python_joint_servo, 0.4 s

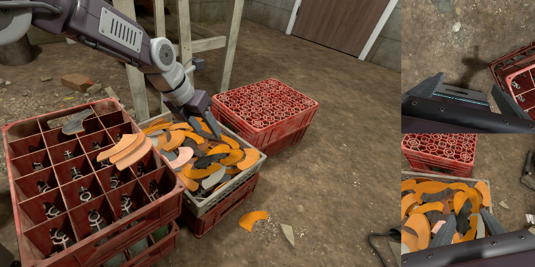R joints 45 75 49 155 -28 5, 481 -675 309, 21 -49 -85, -54 -78 31, 57. L joints -32 38 96 0 46 32, 406 -27 399, 0 0 -100, 0 -100 0, 110. Torso joints 139. Camera -6 -642 705, 76 -2 -65, 4 -100 8
right.servo_j([0.779, 1.316, 0.850, 2.709, -0.484, 0.086])
right.gripper.move(0.057)
left.servo_j([-0.554, 0.661, 1.675, 0.001, 0.804, 0.553])
left.gripper.move(0.110)
torso.move(0.139)

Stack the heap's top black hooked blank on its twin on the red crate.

right.servo_j([0.779, 1.306, 0.853, 2.715, -0.491, 0.080])
left.servo_j([-0.556, 0.652, 1.673, 0.001, 0.815, 0.555])
torso.move(0.097)
